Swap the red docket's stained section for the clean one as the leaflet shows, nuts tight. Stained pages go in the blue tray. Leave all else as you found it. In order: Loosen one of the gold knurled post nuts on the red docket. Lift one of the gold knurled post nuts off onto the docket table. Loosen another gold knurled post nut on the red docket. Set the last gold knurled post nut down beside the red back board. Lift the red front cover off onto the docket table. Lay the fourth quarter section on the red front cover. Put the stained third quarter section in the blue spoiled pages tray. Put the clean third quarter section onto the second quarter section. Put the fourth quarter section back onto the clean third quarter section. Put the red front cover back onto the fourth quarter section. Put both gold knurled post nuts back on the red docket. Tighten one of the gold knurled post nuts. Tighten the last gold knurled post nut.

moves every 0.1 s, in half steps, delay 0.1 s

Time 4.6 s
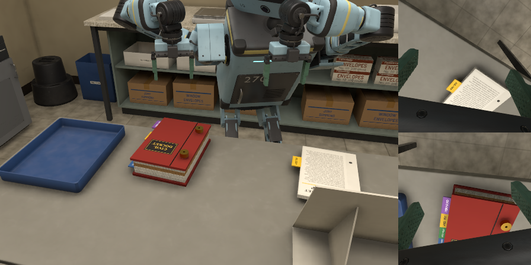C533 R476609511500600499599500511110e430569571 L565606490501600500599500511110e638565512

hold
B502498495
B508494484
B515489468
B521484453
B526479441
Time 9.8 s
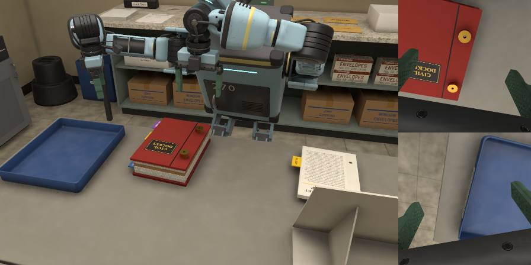C533 R413617504504600499519498402110e394596572 L498606473500600500595499468110e573565463

R499494492502508507500e501490488
R499496494
R500496497500502503500
hold
R500500500
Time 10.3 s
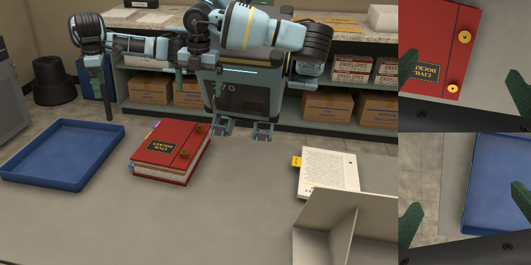C533 R413616502500600500515500401110e394594569 L498606473500600500595499468110e573565463

hold
hold
R514502495500504500494 L510504493500516500492
R530504490500506500488 L525510484500532500485
R554506481500508500500 L544516468500538500500
R572508474500508500494 L558522459500538500492
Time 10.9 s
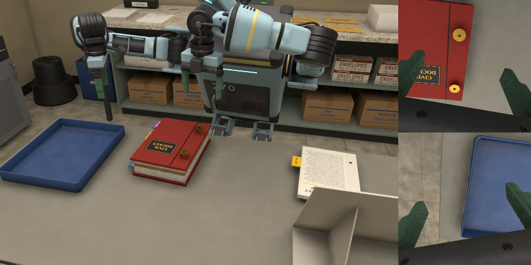C533 R418617501500600500512500401098e394594568 L501607471500600500589499454095e575567461

R582510471500506500500e509482452 L568524453500538500500e571526475
R587512470500506500495e512478447 L572526451500538500492e573526479
R589510471498508499500 L574526451500538500500e573530482
R590510470498508499494 L573526449500536500493
R590512470500508500500 L573524449500536500500
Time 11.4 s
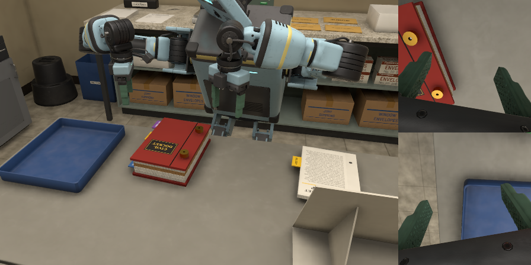C533 R441619493500600500505500400081e397589554 L520614457500600500567500425072e594575455

R590512470501508498494 L573526449500538500492
R587512470501506498500 L573526449500538500500
R587510470500506500494 L572526451500538497496e562524504
R588512469498508499500 L569526452498538499500
R588512469498508499494e552480431 L562524457500538500500
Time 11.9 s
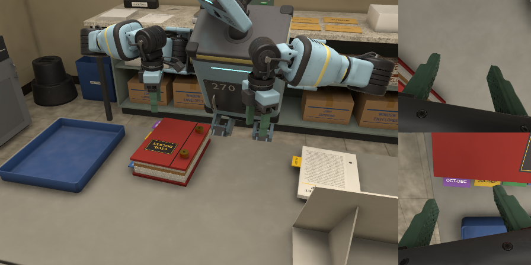C533 R465622484500600500498500400069e405585533 L540621443500600500536500407060e613584453

R589512471500508500500 L550518467500538500500
R587510470498506499497 L531510478500534500500
R583510472498506499500 L514504491498522499500
R576510475500508500500
R560508480500508500500 L500500500
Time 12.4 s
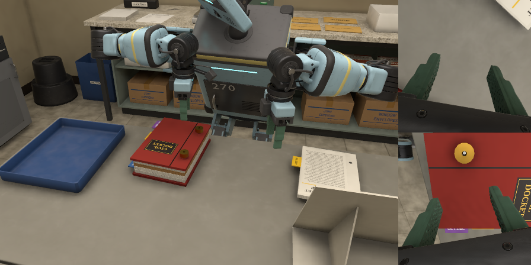C533 R489626476500600500491500400060e421581514 L549625436500600500509500400060e622589455

R538506486498506499500
R518502493498504499500
hold
hold
hold
R502510501500498500480
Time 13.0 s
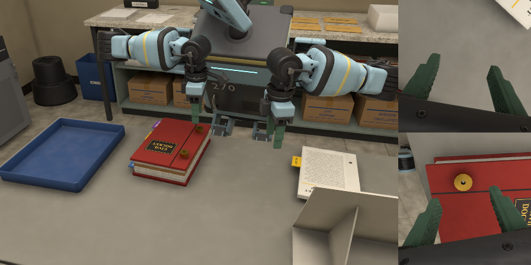C533 R496626473500600500486500401060e428581508 L549625436500600500509500400060e622589455

R504520501
R507532500500498500500
R508540499e501510496
R506540499500498500500e501512496
R503534500
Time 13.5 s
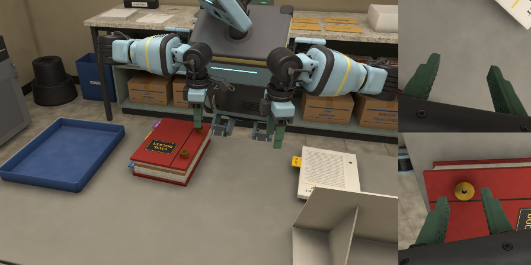C533 R498633473500600500488500401040e428583507 L549625436500600500509500400060e622589455

R502524501500498500500
R500516500
R500508500500498500500
hold
hold
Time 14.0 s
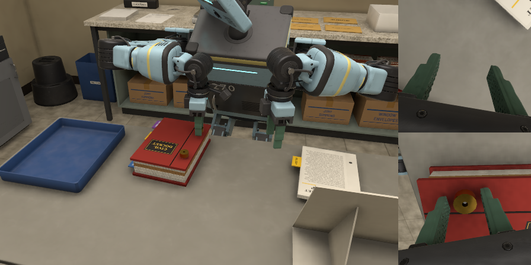C533 R498639473500600500490500401040e428586506 L549625436500600500509500400060e622589454

R500500500500500500460
hold
hold
hold
hold
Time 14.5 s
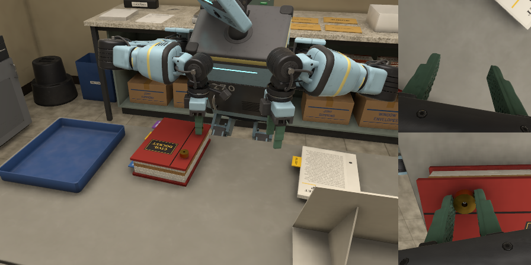C533 R498639473500600500490500401025e428586506 L549625436500600500509500400060e622589454

hold
R500500500500454500500 L500500500500542500500
R500500500500408500500 L500500500500586500500e497506498
R500500500500392500500 L500500500500600500500e500500500
R500500500500392500500 L500500500500600500500e502484504
R500500500500392500500 L500500500500602500500
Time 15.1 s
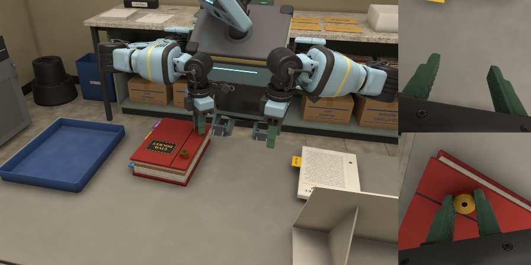C533 R498639473500600499552500415024e428589506 L549625436500600500451500413060e622590454

R500500500500392500500 L500500500500602500500
R500500500500390500500e500510500 L500500500500602500500e497506498
R500500500500390500500 L500500500500602500500
R500500500500392500500 L500500500499602502500e505490504
R500500500500392500500 L500502500499602502500
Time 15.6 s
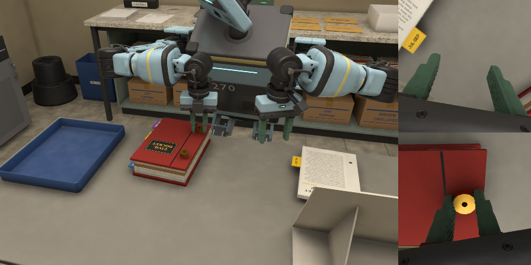C533 R498639473500600499600500501024e428593505 L549625436500600500400500491060e621590454

R500500500500390500500 L500498500500600500500e500500500
R500500500500390500500 L500500500500600500500
R500500500500392500500 L500500500500602500500e498504499
R500500500500392500500 L500502500500596500500
R500500500500390500500e501506498 L500500500500558500500
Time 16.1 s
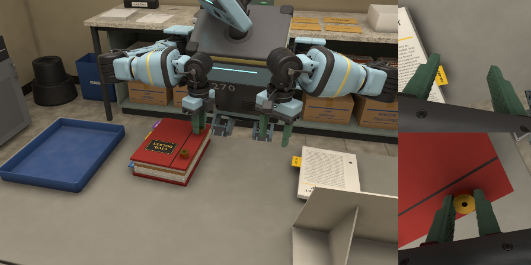C533 R498639473500600499551500586024e428597504 L549625436500600500436500577060e622590454

R500500500500390500500 L500500500500520500500
R500500500500392500500
R500500500500392500500e501510498
R500500500500390500500
R502500501500390500500e500498500
